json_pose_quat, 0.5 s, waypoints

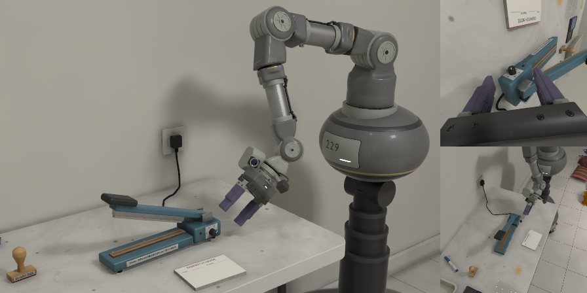R 587 26 77, 74 -14 -66, 67 4 74, 67. Camera 1469 1146 706, -57 -76 -30, -80 60 0
{"arm": {"position": [0.587, 0.026, 0.077], "rotation": [0.339, 0.652, 0.636, 0.234], "gripper": 0.067}}

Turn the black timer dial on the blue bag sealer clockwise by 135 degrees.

{"arm": {"position": [0.581, 0.042, 0.125], "rotation": [0.252, 0.687, 0.675, 0.093], "gripper": 0.094}}
